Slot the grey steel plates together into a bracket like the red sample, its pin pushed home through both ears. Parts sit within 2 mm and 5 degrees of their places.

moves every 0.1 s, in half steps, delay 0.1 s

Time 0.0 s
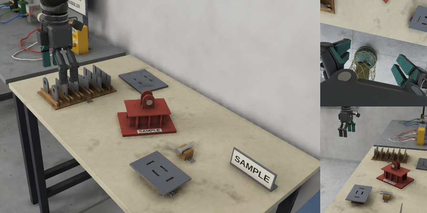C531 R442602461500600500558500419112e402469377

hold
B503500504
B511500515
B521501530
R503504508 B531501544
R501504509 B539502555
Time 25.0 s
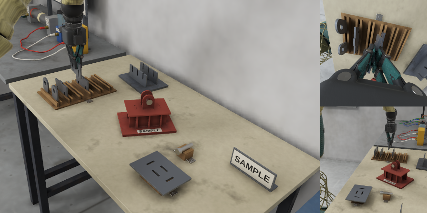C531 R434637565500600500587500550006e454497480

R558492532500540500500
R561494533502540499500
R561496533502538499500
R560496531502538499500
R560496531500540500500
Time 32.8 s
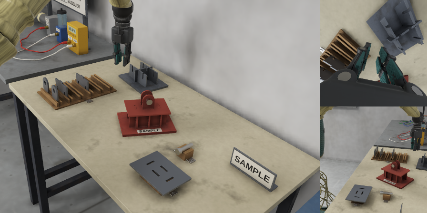C531 R472643585501600500597499477026e458512491

R448498476501464502500
R448498476498464501500e508486484
R451498476498462501500e507486485
R448498476498462501500e501486487
R448500476500464500500
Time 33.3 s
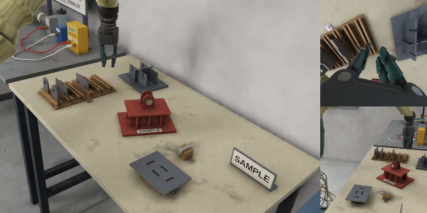C531 R458643579500600500599500512026e458507487

R448500476500464500500
R450500475498462501500
R448502476498462501500
R451504476500464500500
R452506478500466500500
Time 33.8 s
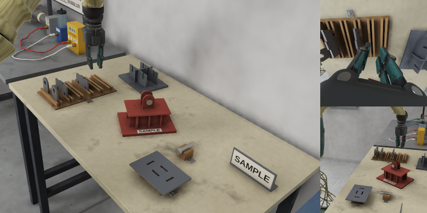C531 R444643573501600500589499545026e457504485

R458508479498468501500
R465512483500474503500
R473514487500480503500
R483514490500488500500
R489512495500494500500
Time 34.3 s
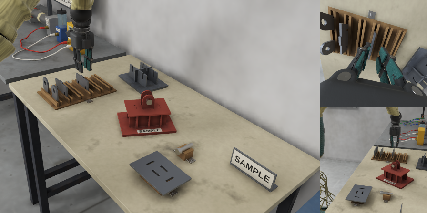C531 R436646568500600500577500564026e456504485

hold
hold
hold
hold
R497510500
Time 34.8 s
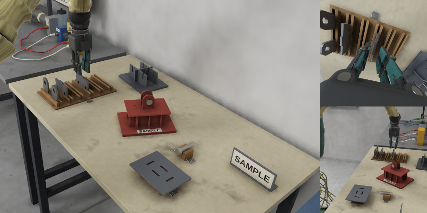C531 R435647568500600500577500564026e456505486

R500522500
R500534500
R500542500
R500544500e502526520
R500538500e503522518
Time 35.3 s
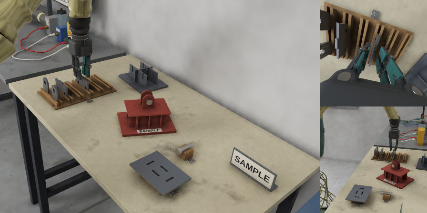C531 R435656568500600500576500564026e456510490

R500524500e499514513
R499514498e497508507
Re500504503
hold
R500500500
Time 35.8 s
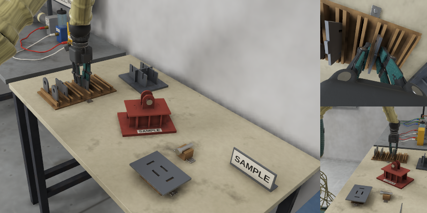C531 R435660568500600500577500564026e456512492

R500500500500500500474
hold
hold
hold
hold
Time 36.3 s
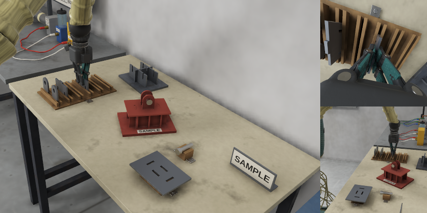C531 R435660568500600500577500564006e456512492

hold
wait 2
R498484501
R498466501
R500434500
R504412499500504500500
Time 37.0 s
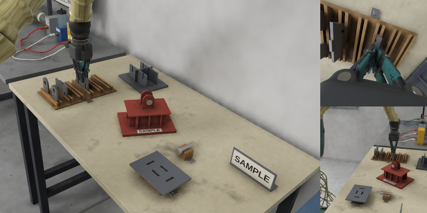C531 R435653568500600500577500564006e456508489

R525420507500516500500
R547448513500530500500
R558472519498538501500
R558482519500540500500
R556486519499538498500e506504498
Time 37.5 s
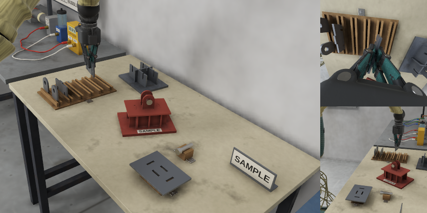C531 R448640572500600500592500539006e458503483

R556486516500538497500e507506500
R557490518502538499500e504504502
R560492518502540499500e504506505
R556492519500540500500e503508508
R555492517500538500500e503510508
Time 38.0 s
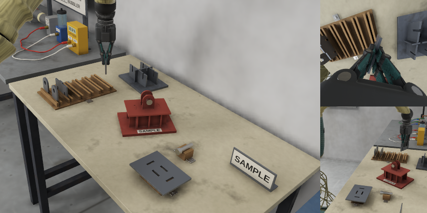C531 R462638577500600500600500506006e460505483

R555492517502538499500e501510509
R559494517500538497500
R557492518499538498500
R557492518500538500500
R556494519502538499500
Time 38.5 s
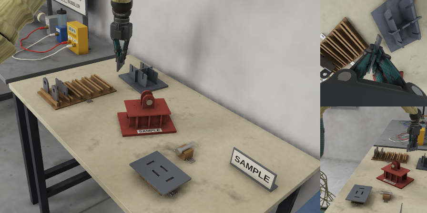C531 R480636582500600500594500467006e461508486

R557494518502538499500
R557494518502538499500
R555494517500538500500
R556496516499540498500
R557498518500538497500
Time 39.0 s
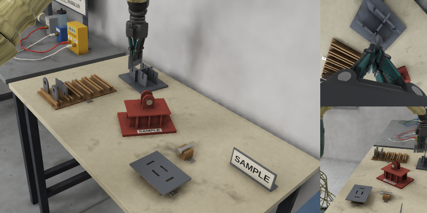C531 R495635587500600500576500436006e462514490

R552502517502536499500
R548506515500532500500
R541510512500526500500
R529518509502520499500
R515518504500512497500
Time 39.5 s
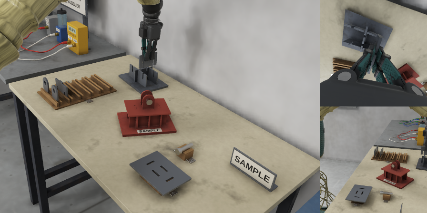C531 R506639590500600500558500419006e464522494

R503514500
R497508500
hold
hold
hold
hold
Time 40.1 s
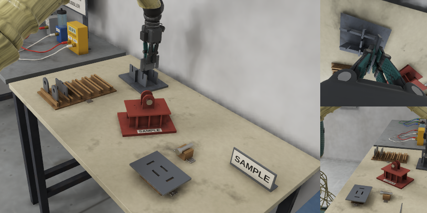C531 R506641590500600500558499418006e464523495

hold
R497496500
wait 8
R500506500
R500514500
R499518498
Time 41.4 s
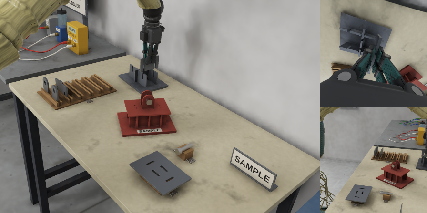C531 R506643590500600500558500418006e464524495

R499516498
R499518498
R498522501
R498528501e511518502
R500528500e511518502
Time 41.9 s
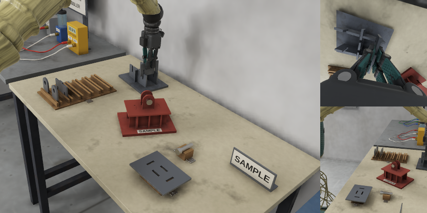C531 R506650590501600499558499418006e465528497

R500522500e507512503
R499514498e502508503
R499506498e501504502
Re501502502
hold
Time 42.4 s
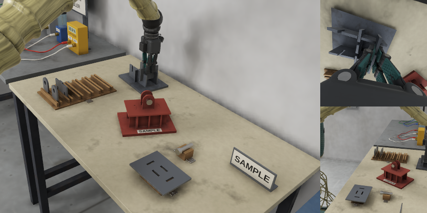C531 R506653590500600500558499418006e466530497

hold
R499506498
R497514500
R500522500
R500522500
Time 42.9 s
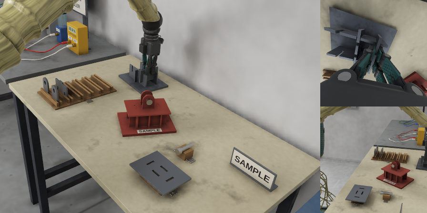C531 R506656590501600500558499418006e467532498

R499518498
R497512500
R497506500
hold
hold
R500502500500500500514
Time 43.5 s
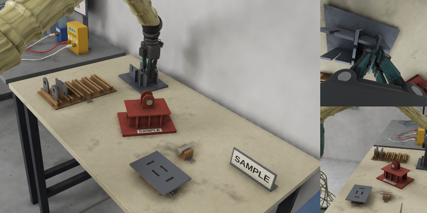C531 R506659590500600500558500418006e467534499

hold
hold
hold
hold
hold
hold
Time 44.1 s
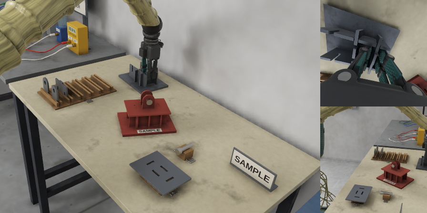C531 R506660590500600500558500418020e467534499

hold
R499486498
R497468500500498500500
R490440497500496500500
R480426492500490500500
R458438483500478500500
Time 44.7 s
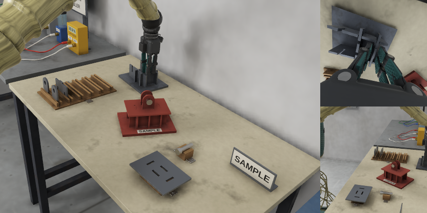C531 R504649589500600500561500421020e465526496

R438464473500468500506
R429484470500464500500
R429490470498462501500
R429494470498462501500
R430494472498462501500
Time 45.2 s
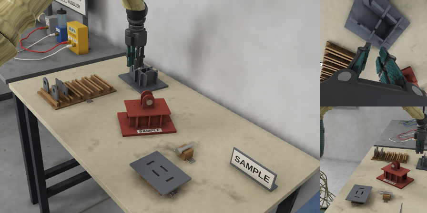C531 R484643581501600500585500448026e461512490

R429496470498462501500
R427498471500464503500
R429498470498464501500
R429498470500462500500e494476482
R430498472500462500500
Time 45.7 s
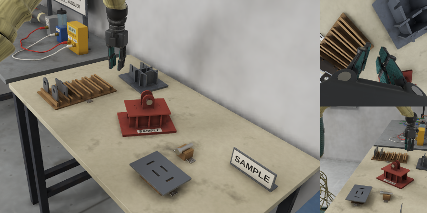C531 R467643574501600500597499477026e457504485

R430498472498462501500
R430498469498464501500
R429498470498464501500
R429498470500462503500
R430498472501462502500
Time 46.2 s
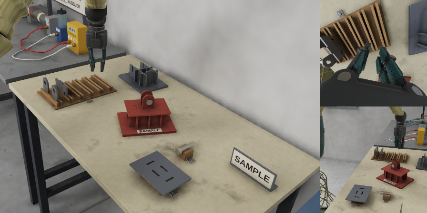C531 R448642566500600500599500512026e454499482

R430498472500464500500
R429498470498464501500
R427500471498462501500
R432502471498462501500
R436506473500466500500
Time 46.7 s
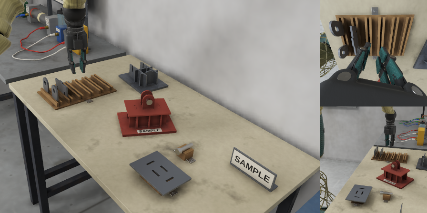C531 R429642558500600500589500546026e449495481

R441508476500470500500e492498503
R450512479498474501500e496504505
R463514483498480501500e496506508
R477516489500488500500e494506509
R486514495501494502500e497506507
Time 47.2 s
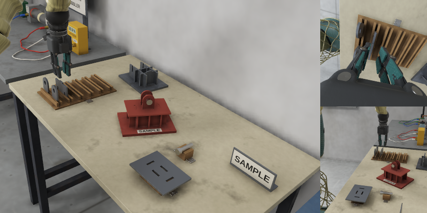C531 R417646553501600500577499564026e446495482

hold
hold
hold
hold
R502510499
